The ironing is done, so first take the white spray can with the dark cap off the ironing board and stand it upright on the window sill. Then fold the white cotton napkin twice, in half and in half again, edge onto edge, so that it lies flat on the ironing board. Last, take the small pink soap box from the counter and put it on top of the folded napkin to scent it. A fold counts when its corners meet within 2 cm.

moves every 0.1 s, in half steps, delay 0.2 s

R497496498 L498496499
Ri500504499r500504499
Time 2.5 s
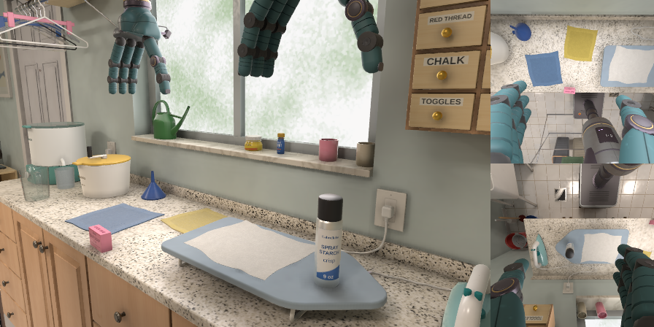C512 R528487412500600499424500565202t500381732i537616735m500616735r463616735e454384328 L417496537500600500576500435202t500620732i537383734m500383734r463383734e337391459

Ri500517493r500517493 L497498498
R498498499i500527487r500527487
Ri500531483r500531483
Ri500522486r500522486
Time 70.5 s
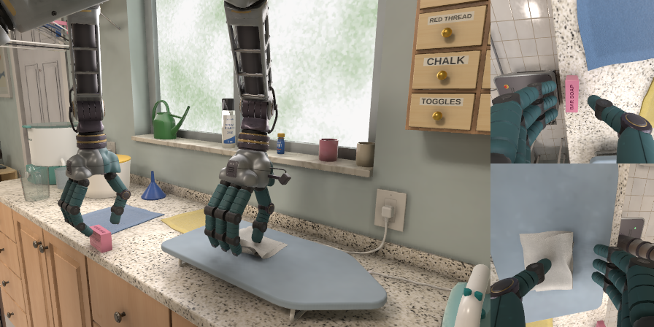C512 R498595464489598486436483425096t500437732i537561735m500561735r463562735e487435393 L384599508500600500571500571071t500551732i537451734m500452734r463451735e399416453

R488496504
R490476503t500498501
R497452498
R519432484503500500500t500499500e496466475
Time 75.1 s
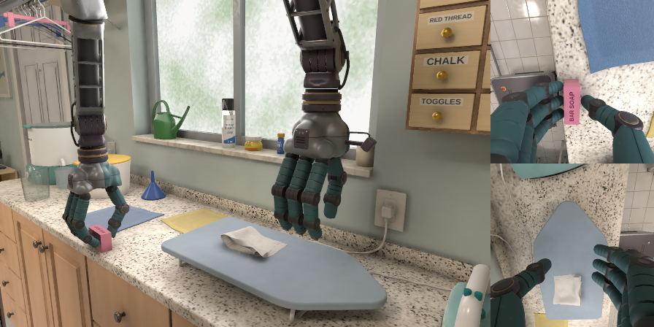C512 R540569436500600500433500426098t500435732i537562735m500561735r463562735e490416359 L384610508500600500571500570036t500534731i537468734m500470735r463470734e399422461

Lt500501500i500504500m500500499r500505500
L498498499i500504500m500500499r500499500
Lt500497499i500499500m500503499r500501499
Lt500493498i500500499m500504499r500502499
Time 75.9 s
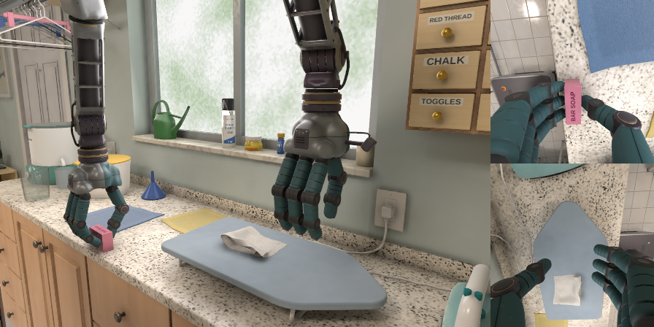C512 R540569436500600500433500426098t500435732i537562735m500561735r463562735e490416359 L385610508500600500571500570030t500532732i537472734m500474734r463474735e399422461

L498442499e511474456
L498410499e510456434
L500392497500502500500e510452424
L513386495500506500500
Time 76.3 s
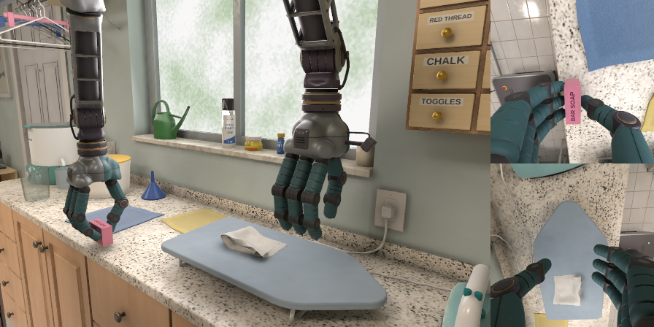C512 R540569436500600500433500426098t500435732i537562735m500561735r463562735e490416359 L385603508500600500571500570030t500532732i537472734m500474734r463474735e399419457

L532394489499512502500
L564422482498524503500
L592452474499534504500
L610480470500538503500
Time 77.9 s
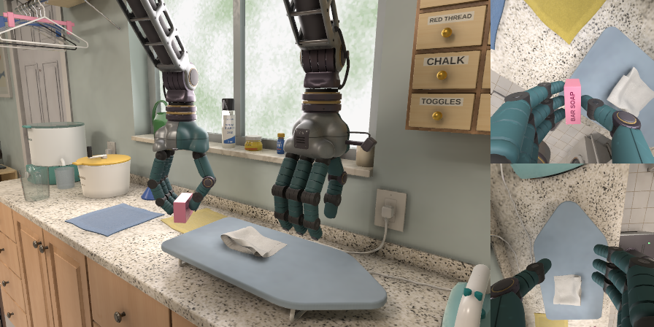C512 R540569436500600500433500426098t500435732i537562735m500561735r463562735e490416359 L458577488498600500599502486030t500532732i537472734m500474734r463474735e417416414

L608496469499540494500e528538502
L608496469499540494500
L607496470499538494500
L600500473499536494500
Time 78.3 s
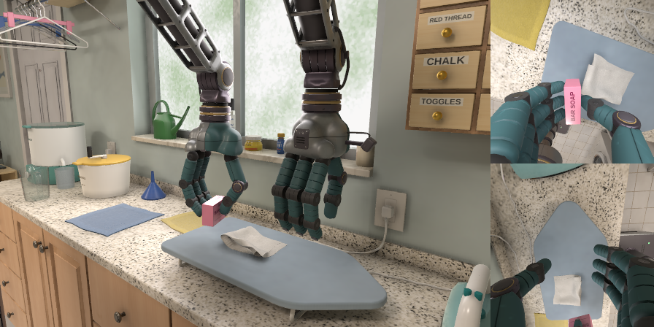C512 R540569436500600500433500426098t500435732i537562735m500561735r463562735e490416359 L481577482498600500591502458030t500532732i537472734m500474734r463474735e423424412

L588510476499532494500
L556530486499520494500
L525548496501510496500
L503548500
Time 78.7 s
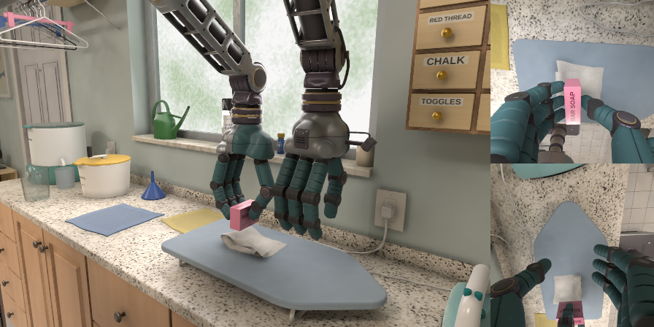C512 R540569436500600500433500426098t500435732i537562735m500561735r463562735e490416359 L502579476498600500577502436030t500532732i537472734m500474734r463474735e429433413

L497538500
L493528503
L494524501
L496514499
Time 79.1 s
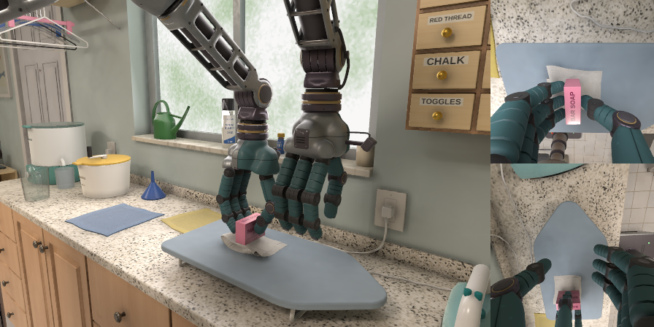C512 R540569436500600500433500426098t500435732i537562735m500561735r463562735e490416359 L504589476498600500576502435030t500532732i537472734m500474734r463474735e433440414

hold
hold
hold
L497498500
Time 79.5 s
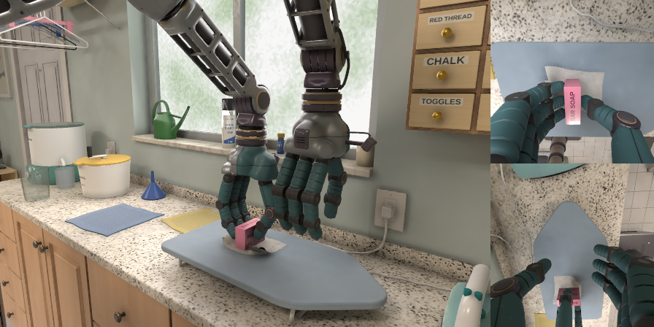C512 R540569436500600500433500426098t500435732i537562735m500561735r463562735e490416359 L503592476499600500576501435030t500532732i537472734m500474734r463474735e433441415

L497500500t500495499i500501500r500503499
Lt500498500m500501500r500501500
Lt500501500i500499500m500499500r500499500
Lt500501500i500499500m500498500r500498500
Lt500502500i500498500m500498500r500498500
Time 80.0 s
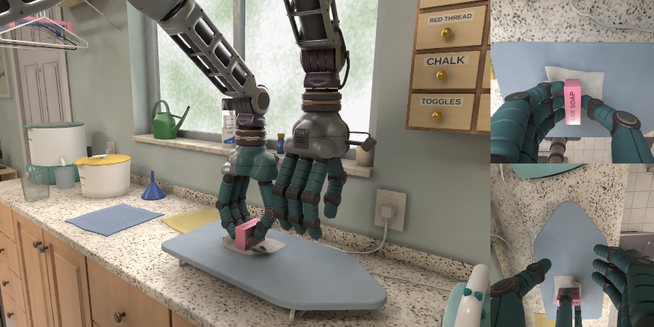C512 R540569436500600500433500426098t500435732i537562735m500561735r463562735e490416359 L503592476499600500576501435031t500532732i537472734m500473735r463474735e433441415

Lt500502500i500497500m500497500r500497500
Lt500506500i500494500m500493500r500493500
Lt500509500i500491500m500490500r500489500
Lt500506500i500493500
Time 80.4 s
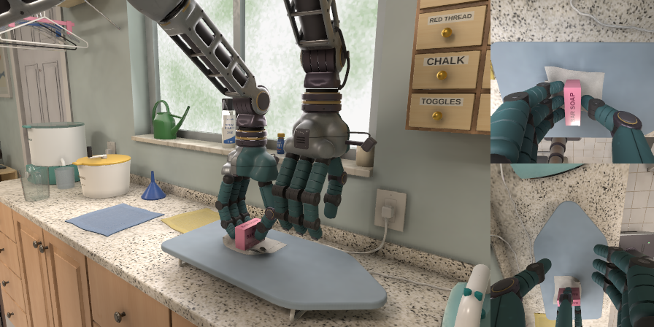C512 R540569436500600500433500426098t500435732i537562735m500561735r463562735e490416359 L503593476499600500576501435036t500535732i537469734m500470735r463471735e433442415

hold
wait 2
L497492500t500502500i500498500m500498500r500498500
L497474500t500503500i500497500m500497500r500497500
L496450499t500502500i500498500m500498500r500499500
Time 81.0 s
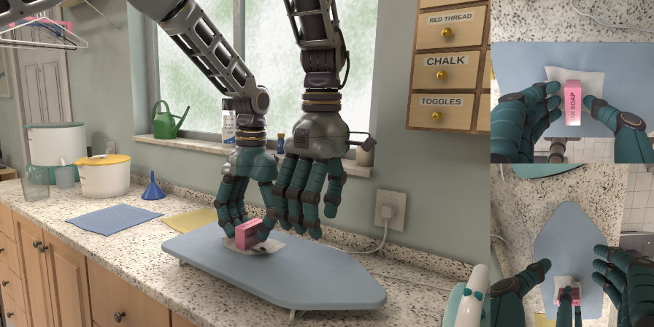C512 R540569436500600500433500426098t500435732i537562735m500561735r463562735e490416359 L503593476499600501576501435052t500541732i537461734m500461735r463461735e433442415

L493426500t500505500i500496500m500496500r500496500
L487412501t500502500i500498500m500498500r500498500e483464490
L470410504t500506500i500494500m500495500r500494500e477456491
L455412508t500502500i500498500m500499500r500498500e470448494
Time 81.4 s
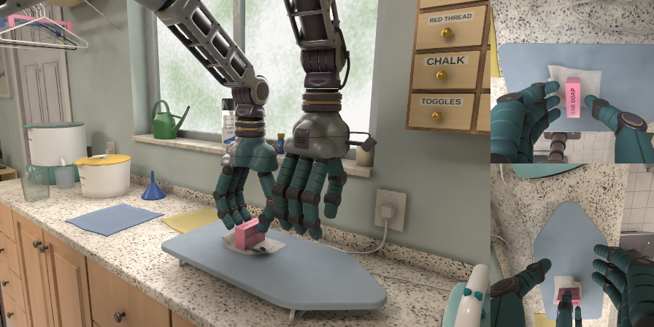C512 R540569436500600500433500426098t500435732i537562735m500561735r463562735e490416359 L503584476500600501576500435058t500544732i537458734m500458735r463458735e431436414

L437416509t500506500i500494500m500494500r500494500e461440497
L426418511t500502500i500499500m500498500r500499500e458440497
L426428511t500507500i500494500m500493500r500494500e460448498
L434436510i500495500e466458500
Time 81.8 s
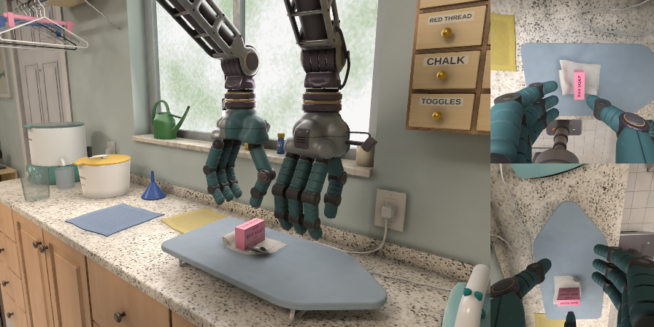C512 R540569436500600500433500426098t500435732i537562735m500561735r463562735e490416359 L495567477501600501576500435066t500549732i537454735m500454735r463454735e423422411

L448452507e477474501
L464464506e487488501
L479480505e500502503
Le508510506
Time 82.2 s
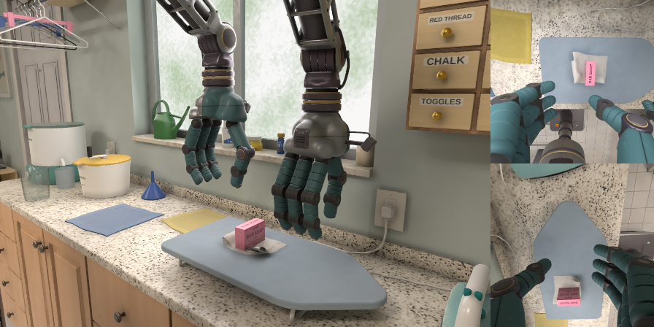C512 R540569436500600500433500426098t500435732i537562735m500561735r463562735e490416359 L482554479501600501576499435078t500555732i537448735m500448735r463448735e413410410

hold
hold
hold
L496496499
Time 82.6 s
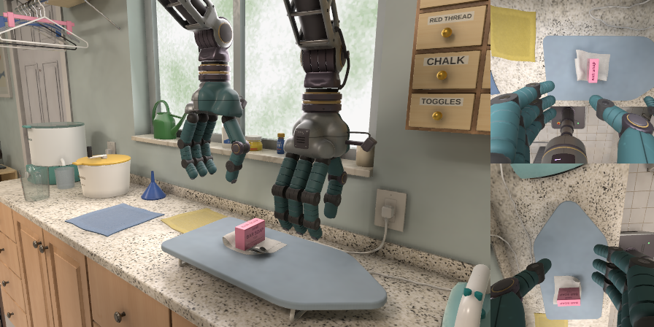C512 R540569436500600500433500426098t500435732i537562735m500561735r463562735e490416359 L480552480500600501576501435079t500555732i537448735m500448735r463448735e411409410

hold
hold
hold
hold
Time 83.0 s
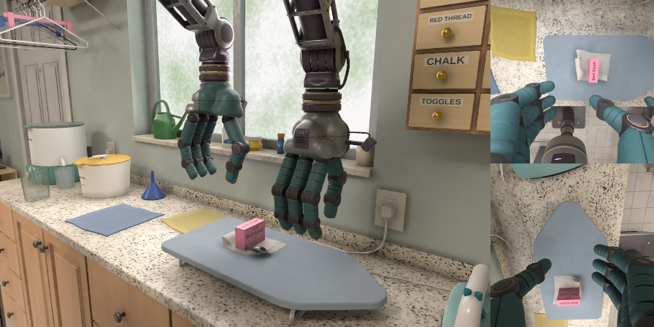C512 R540569436500600500433500426098t500435732i537562735m500561735r463562735e490416359 L480552480499600501576501435079t500555732i537448735m500448735r463448735e412409410

hold
hold
hold
hold
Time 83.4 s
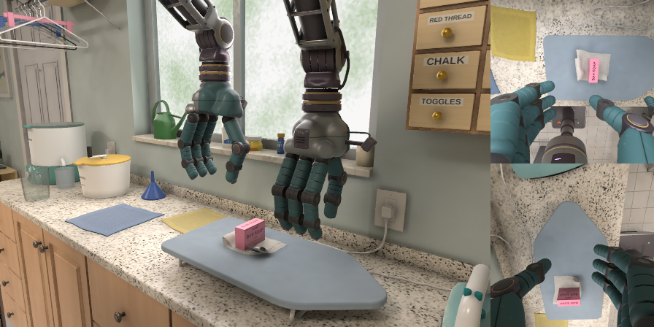C512 R540569436500600500433500426098t500435732i537562735m500561735r463562735e490416359 L480552480499600501576501435079t500555732i537448735m500448735r463448735e412409410

hold
hold
hold
hold
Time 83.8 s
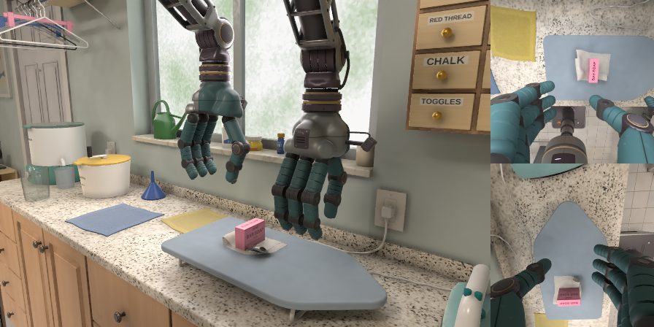C512 R540569436500600500433500426098t500435732i537562735m500561735r463562735e490416359 L480552480499600501576501435079t500555732i537448735m500448735r463448735e412409410

done
